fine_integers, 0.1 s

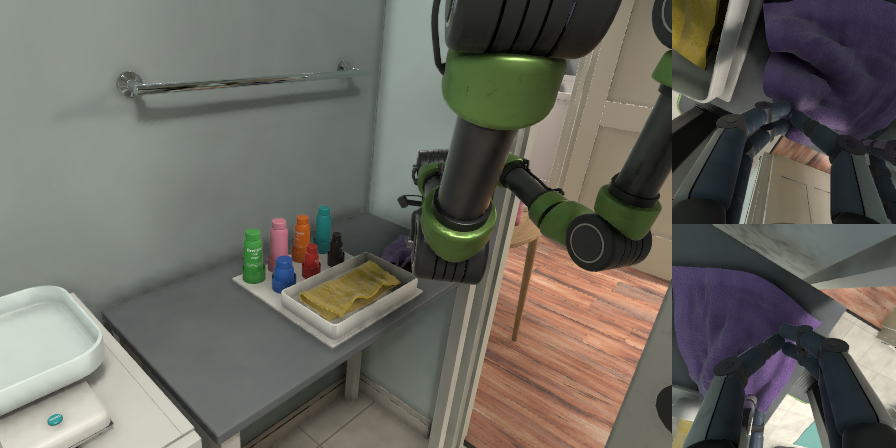R 520 -305 66, 3 -12 -99, -74 -67 6, 0, tips 0 -8 145, 12 4 147, -12 4 146. L 493 -193 66, -2 3 -100, 54 -84 -4, 0, tips 0 16 144, 12 -2 144, -12 0 146. Base. Camera -176 597 581, 72 -55 -41, -59 -81 5
51978,-30537,6552,27883,-12211,1069,0,0,-779,14543,1152,361,14661,-1151,401,14629,49283,-19310,6561,-29798,-8792,136,0,0,1570,14403,1151,-217,14393,-1151,-3,14604,0,0,0

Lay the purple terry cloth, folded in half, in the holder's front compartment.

51870,-30405,6552,28074,-12005,1013,64,0,-1279,14542,1152,861,14661,-1152,901,14629,49179,-19092,6375,-29802,-8795,132,0,0,884,14180,1152,-78,14313,-1151,746,14277,6,3,2
